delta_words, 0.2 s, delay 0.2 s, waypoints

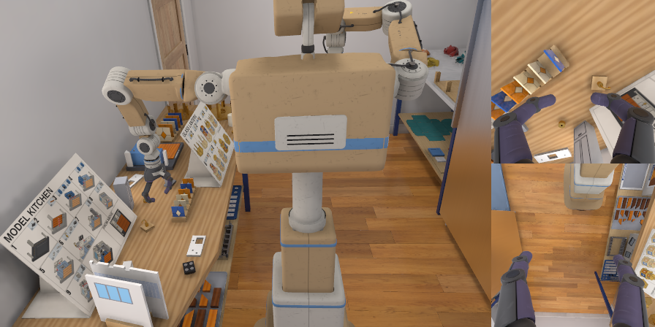R 306 560 1477, 0 100 0, -100 0 8, 126, tips 0 -74 146, 0 74 147. L -391 845 1284, 0 100 0, -61 0 -79, 50, tips 0 34 132, 0 -33 132. Base. Camera 959, -3 49 87, 100 7 0

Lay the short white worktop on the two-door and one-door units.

R away 1 tipaway 0 L right 41 down 16 near 47 cw 15t500501501i500500500 B499500500
